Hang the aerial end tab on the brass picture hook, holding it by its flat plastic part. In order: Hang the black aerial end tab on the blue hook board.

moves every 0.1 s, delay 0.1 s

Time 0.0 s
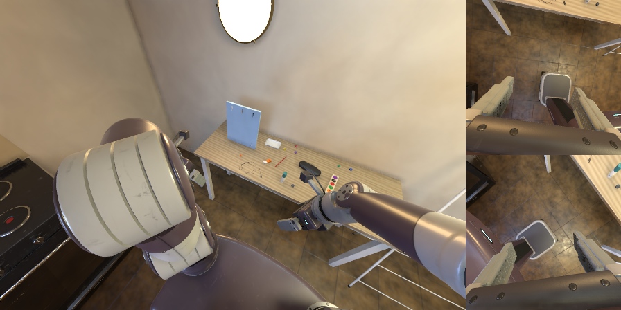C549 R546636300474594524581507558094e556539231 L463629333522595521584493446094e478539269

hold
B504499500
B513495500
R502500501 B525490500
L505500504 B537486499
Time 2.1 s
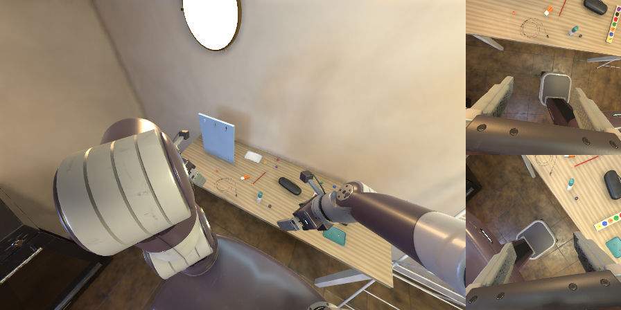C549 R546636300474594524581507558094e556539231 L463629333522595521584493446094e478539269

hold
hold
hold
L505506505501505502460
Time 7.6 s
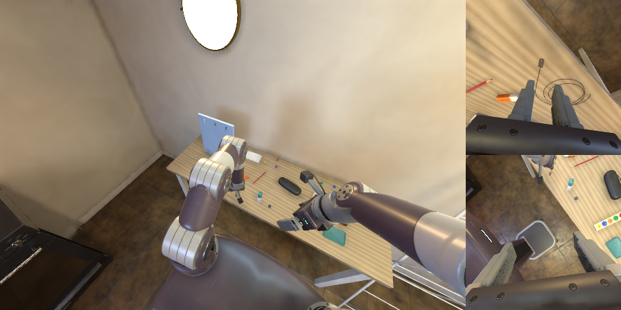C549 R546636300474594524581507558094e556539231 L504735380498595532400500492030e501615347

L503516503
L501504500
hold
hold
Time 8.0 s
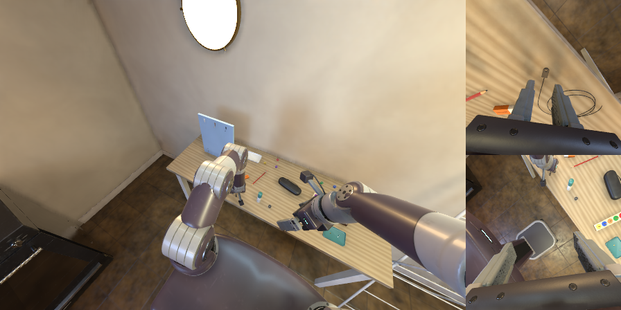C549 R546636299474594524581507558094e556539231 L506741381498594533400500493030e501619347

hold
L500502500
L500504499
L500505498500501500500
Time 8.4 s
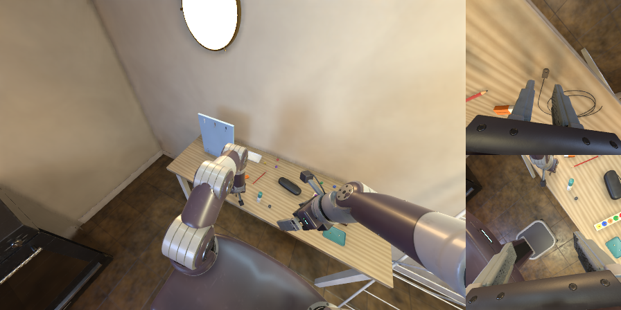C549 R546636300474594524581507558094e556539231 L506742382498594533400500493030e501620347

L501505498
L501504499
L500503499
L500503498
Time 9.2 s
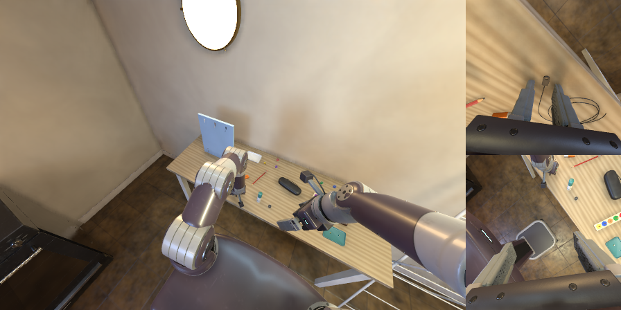C549 R546636299474594524581507558094e556539231 L506745381498594533400500494030e501624347

L500501500
L500499499
hold
L500499500
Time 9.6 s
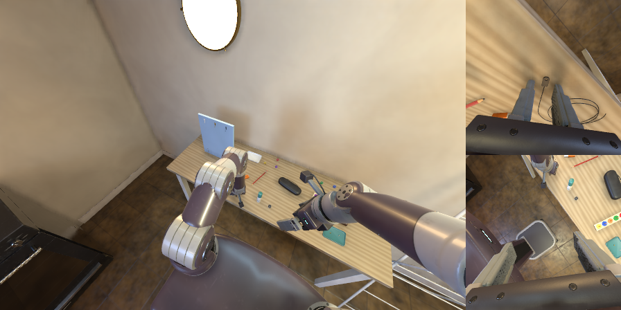C549 R546636300474594524581507558094e556539231 L506745381498594533400500494030e501624347

hold
hold
hold
L500499499500500500470
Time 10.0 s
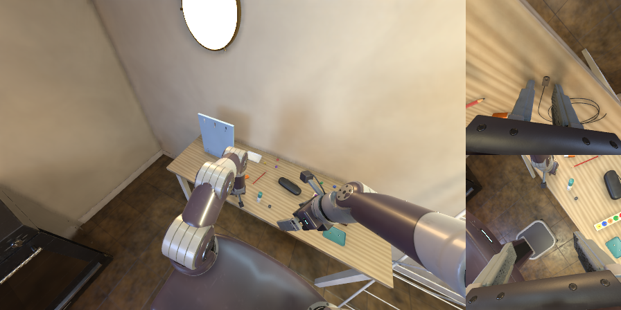C549 R546636299474594524581507558094e556539231 L506745381498594533400500494030e501624347

hold
hold
hold
hold
L499496499
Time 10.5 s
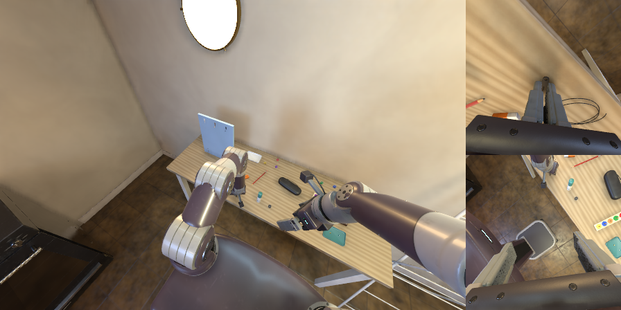C549 R546636299474594524581507558094e556539231 L506745381498595533400500494009e501624347

L499491499
L500484499
L500477499
L500480499
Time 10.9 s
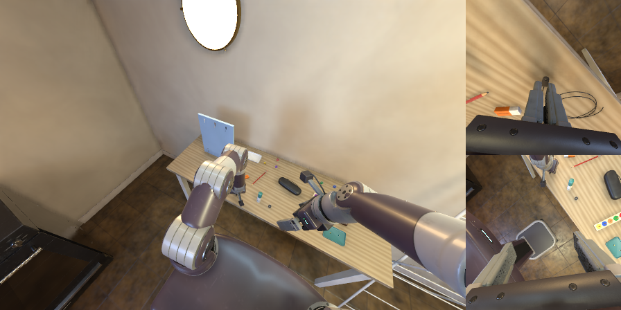C549 R546636299474594524581507558094e556539231 L506739381498594533400500494009e501617347

hold
L500498500
hold
hold
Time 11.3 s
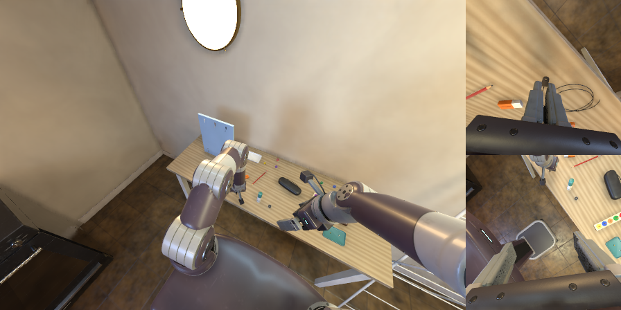C549 R546636299474594524581507558094e556539231 L506737381498595533400500494009e501615347

L499496499
L500484499501496498500
L500472500501490495500
L499464501501487493500
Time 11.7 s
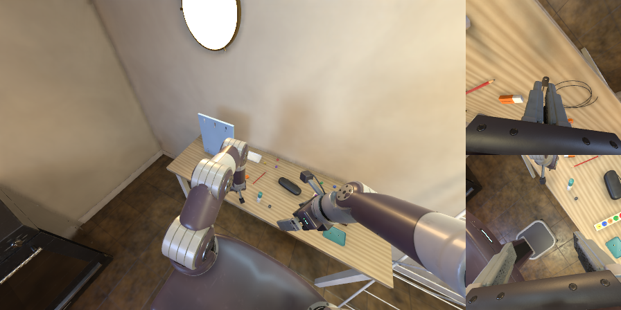C549 R546636299474594524581507558094e556539231 L506730381499594534401504487009e500609346

L498460502501485493500
L497459504501484492500
L497461505501483492500
L497464506501483492500
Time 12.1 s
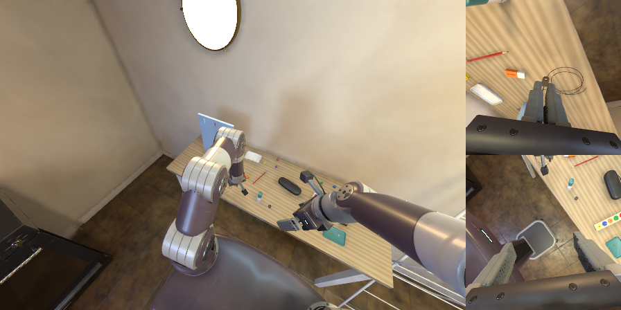C549 R546636300474594524581507558094e556539231 L505713384502593536408516464009e497594342

L496467507501484492500
L495468508501484492500
L495469508500484492500
L494471509500484491500
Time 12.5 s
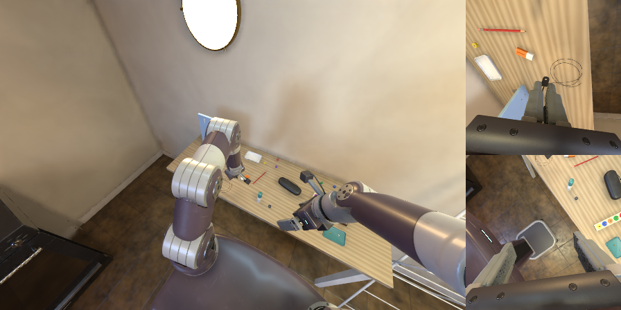C549 R546636300474594524581507558094e556539231 L503699387505593537422527444009e492582338

L494473510500484491500
L494474511500484491500
L493476511500484492500
L493477512500484492500
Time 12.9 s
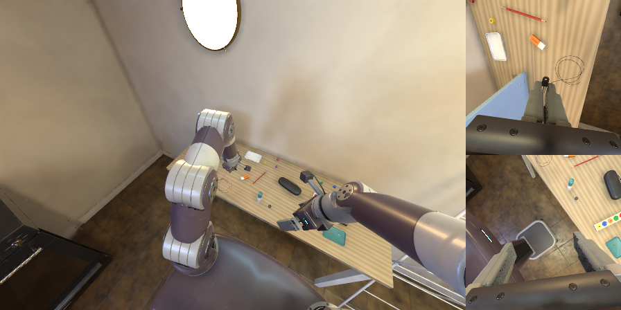C549 R546636300474594524581507558094e556539231 L501687392508592539442536427009e488574336

L493479512500485491500
L493480512500485491500
L493480512500484491500
L492481513500484491500
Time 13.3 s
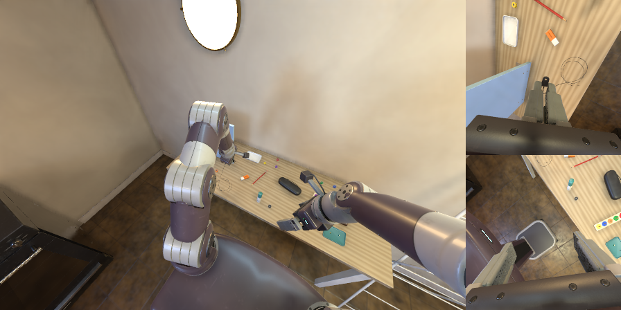C549 R546636300474594524581507558094e556539231 L497678398512591541467542416009e484569336

L492483514500485491500
L493484515500485491500
L493484515499485491500
L493485515499485491500
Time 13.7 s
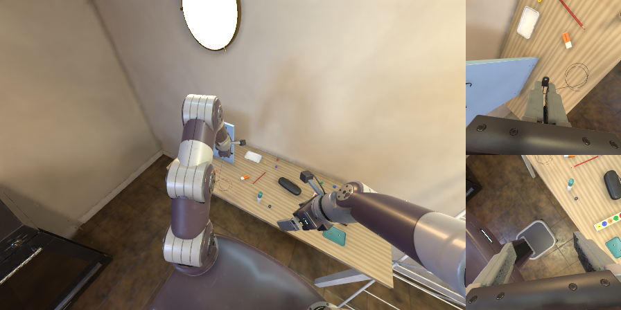C549 R546636299474594524581507558094e556539231 L494671404515589542493544410009e480566337

L492486515499485491500
L492487514499485490500
L492487515500485490500
L493488515499485490500
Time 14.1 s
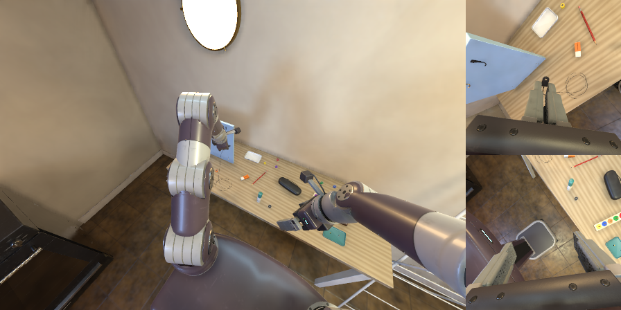C549 R546636299474594524581507558094e556539231 L490666411518588544520541411009e477565338

L492489515499485490500
L492490515499485490500
L492491515499485490500
L493492515498486490500
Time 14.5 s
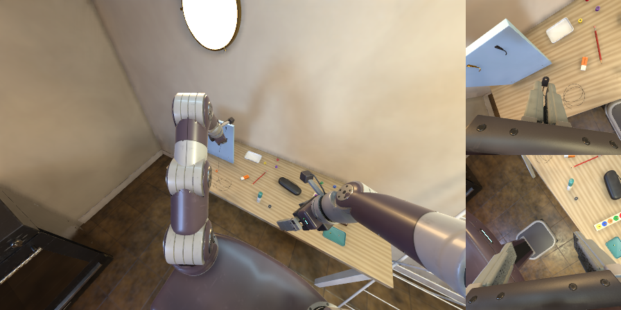C549 R546636299474594524581507558094e556539231 L486662418521586546546533418009e474567340

L493492514498486490500
L492492514498485490500
L493494514498485490500
L493495514498486490500
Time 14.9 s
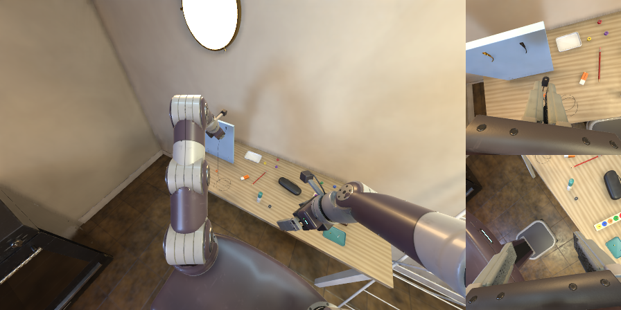C549 R546636299474594524581507558094e556539231 L483660425523585547568521429009e471570342

L493495514498486490500
L493496513498486489500
L494497512498486490500
L495497509498489492500
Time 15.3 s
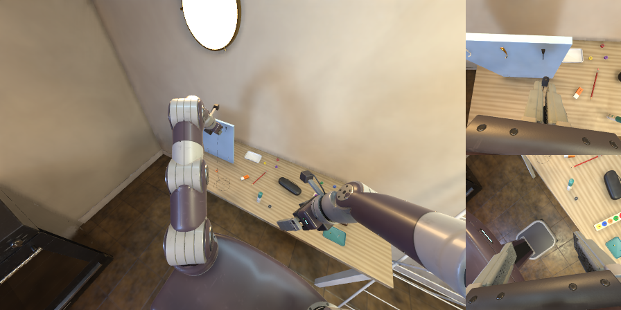C549 R546636299474594524581507558094e556539231 L480659431527583549583506445009e469574345

L497497506499492494500
L499498502
hold
L500498499500500500500
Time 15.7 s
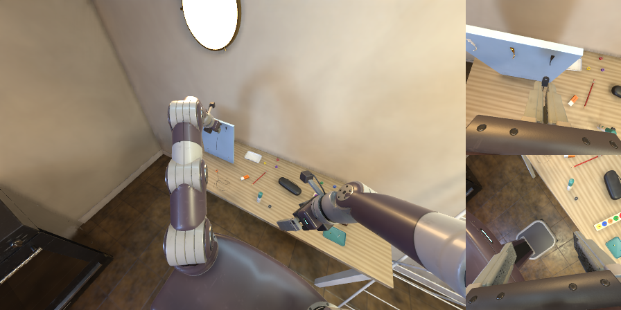C549 R546636299474594524581507558094e556539230 L479658433527582550587501451009e468575345

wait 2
L501499498
hold
L497503504
L490511514
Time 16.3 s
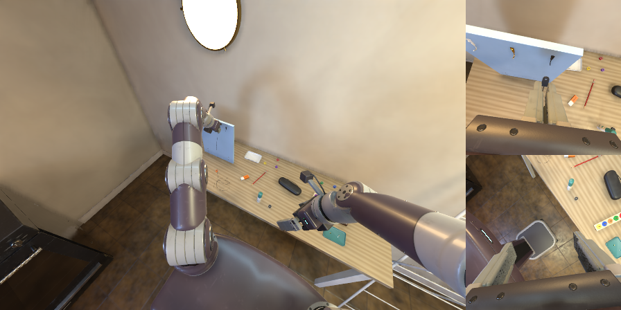C549 R546636299474594524581507558094e556539231 L479659434528582550587500451009e468576346

L484517521
L482519524
L483519524501500499500
L484518524
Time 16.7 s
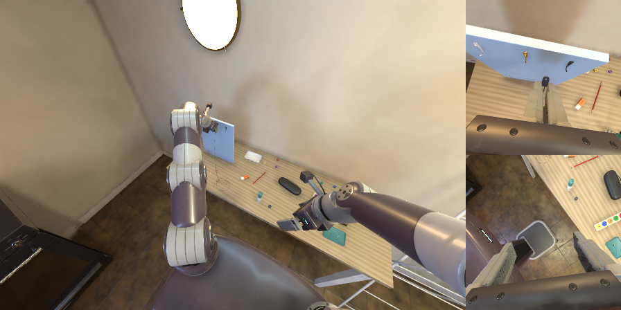C549 R546636299474594524581507558094e556539230 L472667443528583549587500451009e463592353

L488513518
L495505507502499500500
hold
L500498498
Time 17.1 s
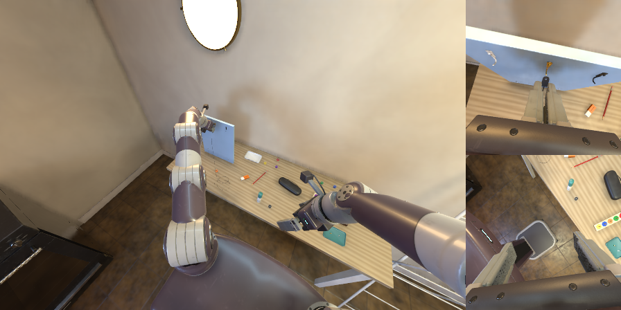C549 R546636299474594524581507558094e556539230 L468672449528582550587500451009e462601355

hold
L500499499
hold
L501500500
